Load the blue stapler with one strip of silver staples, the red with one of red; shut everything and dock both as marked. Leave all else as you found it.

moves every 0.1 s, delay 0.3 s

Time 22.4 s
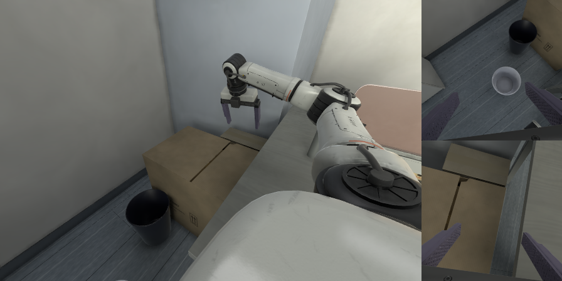C535 R540588415524593526586492450118e578540347 L397564249482591538590500544128e400532154 E446534

R560502507506530488500
R560502507508529487500
R559502507509528486500
R557502507510525485500
R552502507511522486500
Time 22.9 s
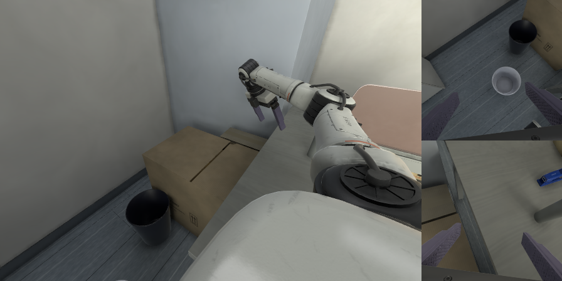C535 R574589419551586509541485410118e576541348 L397564249482591538590500544128e400532154 E446534

R539501506509516489500
R524500504506510492500
R510500503
hold
hold
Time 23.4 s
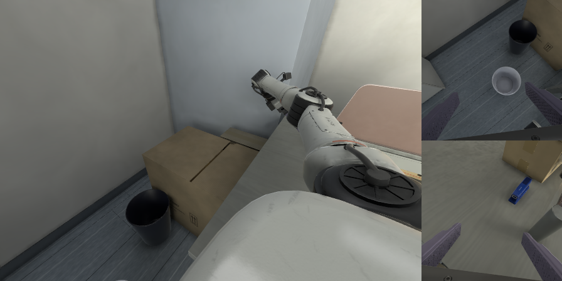C535 R602590421570571494494497400118e567543351 L397564249482591538590500544128e400532154 E446534

hold
R504500500501500500460
R510500498501501500460
R519500495500502501460
R525501493500503502460
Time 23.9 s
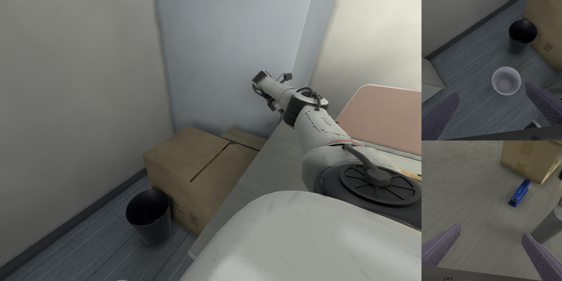C535 R605590422573568493491500400118e565544352 L397564249482591538590500544128e400532154 E446534

R530501491500503503500
R532500490500503502500
R532500490500503502500
R529501490501503502500
R526502489501503501500
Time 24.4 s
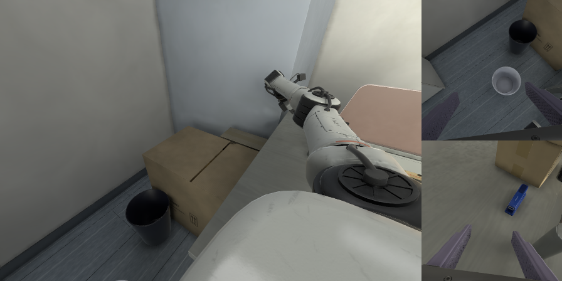C535 R616591419571570491487500401078e570543350 L397564249482591538590500544128e400532154 E446534

R524502489500503501500
R522502490500503501500
R520503489500503501500
R520503488500502501500
R518503489501502502500
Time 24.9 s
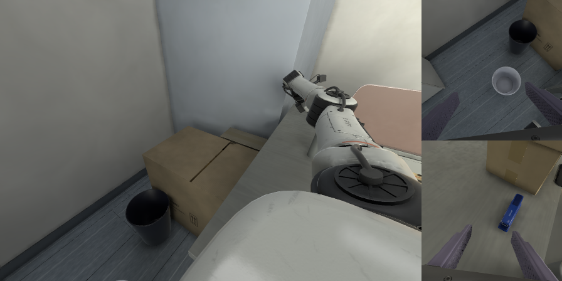C535 R633591413568572487480500402077e577542347 L397564249482591538590500544128e400532154 E446534

R518502489
R517502489500502501500
R514502491500502501500
R509502494500502501500
R506501496
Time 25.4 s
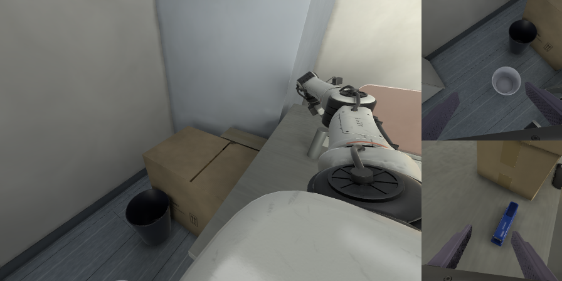C535 R642593407566574485477500403077e584540343 L397564249482591538590500544128e400532154 E446534

hold
R500500500
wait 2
R501502499
R503505498500501500500
R506508495
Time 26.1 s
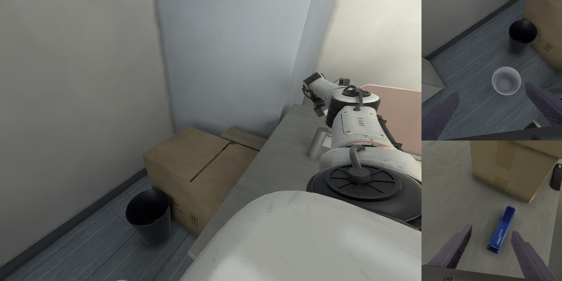C535 R647594404565574483474500403077e586539343 L397564249482591538590500544128e400532154 E446534

R506512493500502501500
R508513492500503501500
R508515493501503501500
R508514492501502501500
R508512492500502501500
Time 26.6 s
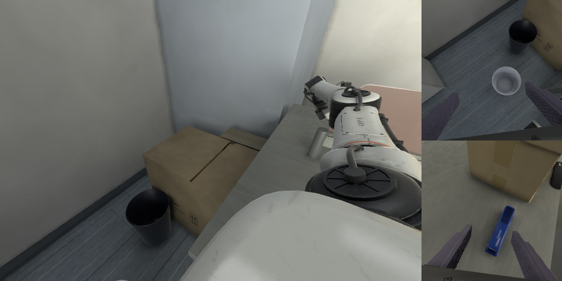C535 R648596402564574482473500404077e587539342 L397564249482591538590500544128e400532154 E446534

R505510495500502501500
R503507497
hold
hold
hold
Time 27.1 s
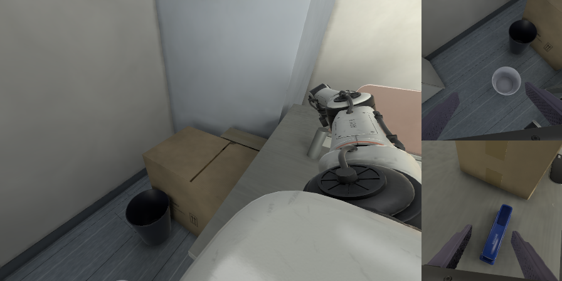C535 R653604398562576479468500405077e586541342 L397564249482591538590500544128e400532154 E446534

R499500500500500501460
R500500500500500501460
R500500500500500500460
hold
R500500500500500500460
R501500500500500500477
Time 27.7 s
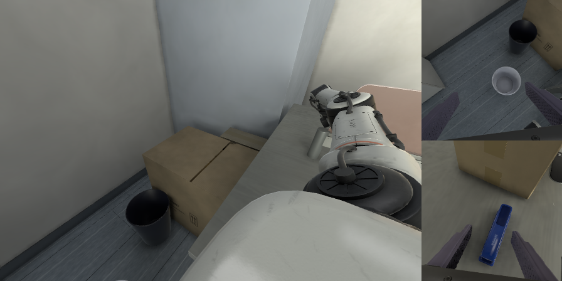C535 R653605398561576479468500405077e586541342 L397564249482591538590500544128e400532154 E446534

hold
hold
hold
hold
R497495502500499500495
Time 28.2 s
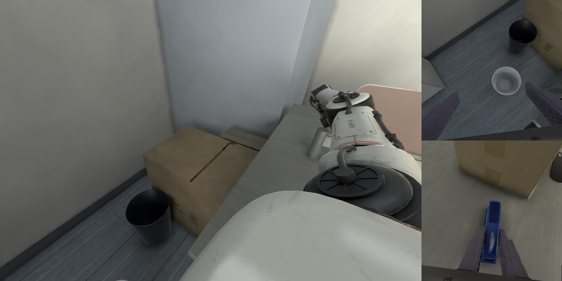C535 R653605398561576479468500405026e586541342 L397564249482591538590500544128e400532154 E446534

R495490505
R495484506500499499500
R492483508500498499500
R490482510500497499500
R485483512499496499500
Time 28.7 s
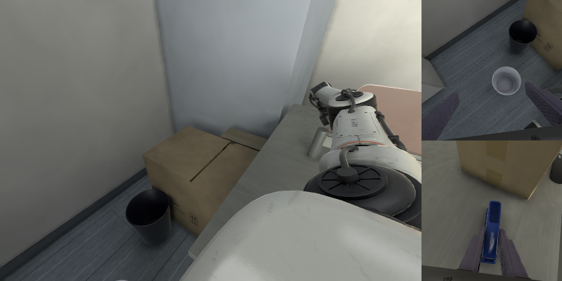C535 R652602399561576480469500405025e586541342 L397564249482591538590500544128e400532154 E446534

R478486516499496498500
R472488519500496498500
R466491520500495499500
R462493521500495499500
R459494520500494499500
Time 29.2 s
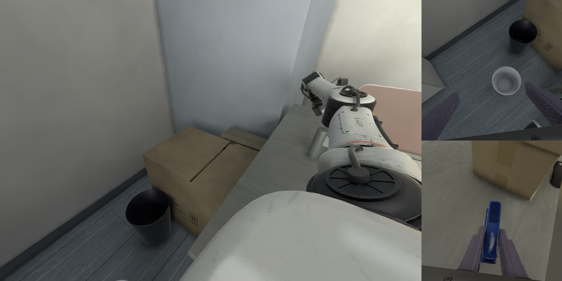C535 R643593406564575483475500403025e584540343 L397564249482591538590500544128e400532154 E446534

R457495517500493500500
R456495513500493501500
R455496510500492501500
R456497509500492501500
R460497507499493501500
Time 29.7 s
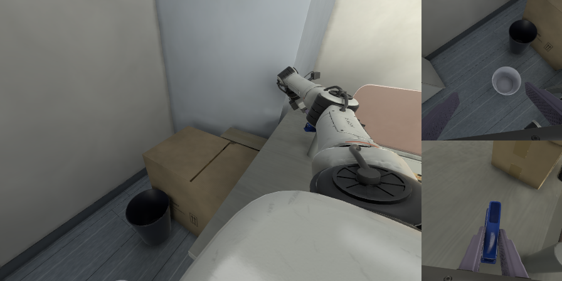C535 R622590416566575491486500401025e578541347 L397564249482591538590500544128e400532154 E446534

R469498506500495500500
R480498504500497500500
R491499501
R497500500500499500500
R500500500
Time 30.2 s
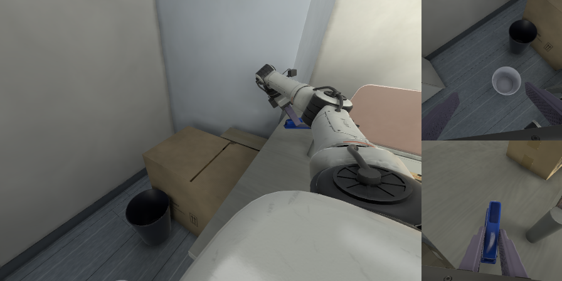C535 R601588420566575499499500400025e575542348 L397564249482591538590500544128e400532154 E446534

hold
hold
hold
R492500500499496501500
R481500500499491503500
R465499499499483504500
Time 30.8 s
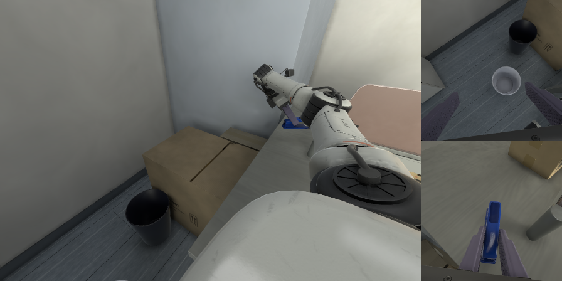C535 R600588421566575500500500400025e575542348 L397564249482591538590500544128e400532154 E446534

R451499498498476506500
R442499497498472505500
R439500497499470504500
R437500494500469502500
R436500489501471501500
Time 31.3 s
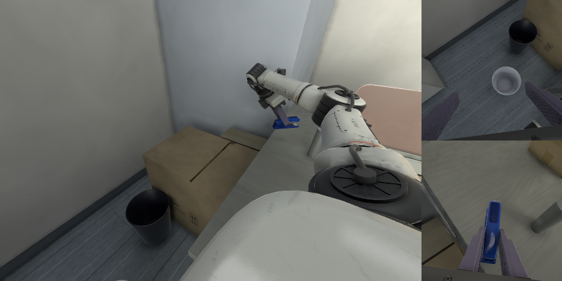C535 R585588421559579514524499403025e581540345 L397564249482591538590500544128e400532154 E446534

R437501484501474499500
R439502479501476499500
R442502474501479499500
R445501469502482499500
R447502464501485499500
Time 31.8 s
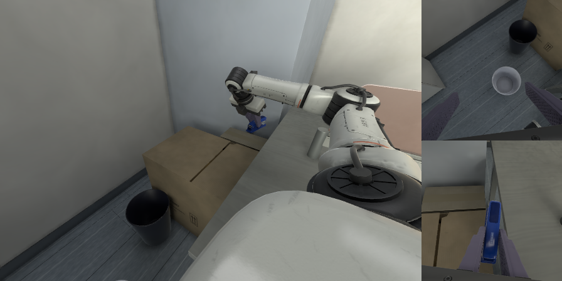C535 R551588416542580543571500430025e584539343 L397564249482591538590500544128e400532154 E446534

R449502460500488499500e479506510 Le501500500
R451502459500489500500
R452502458501490500500
R452503457501490500500
R452502458501490500500e460506512
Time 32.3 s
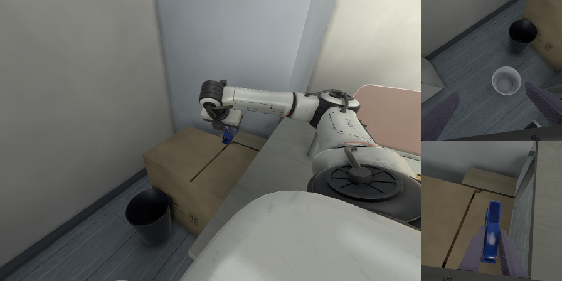C535 R524589400528578555589500455025e577542347 L397564249482591538590500544128e400532154 E446534

R454502460500490500500e457494510
R458502463501491499500e456487508
R470502472501494499500e466488505
R482501483500496500500e480491502
R492500493
